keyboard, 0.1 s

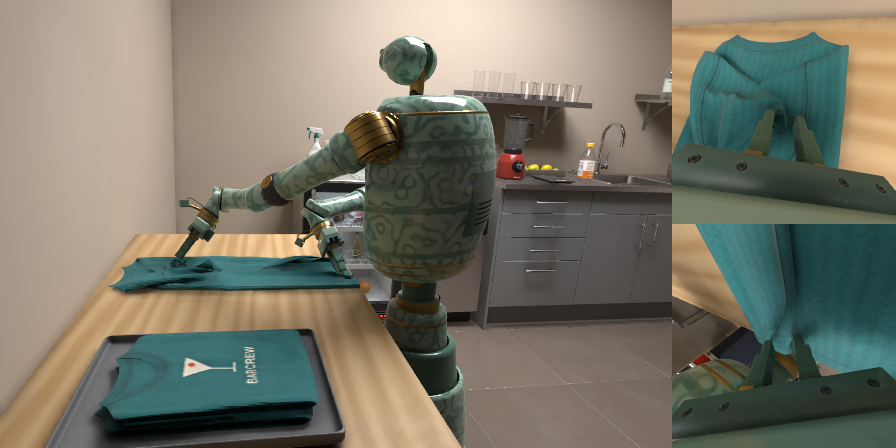R 41 491 1429, 42 71 -57, -13 67 73, 26. L -448 476 1446, -51 77 -38, -18 34 92, 26. Base. Camera 523, 1 24 97, 100 -5 0

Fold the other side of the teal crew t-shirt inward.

R> a1 r2 w7 L> d3 r4 w2
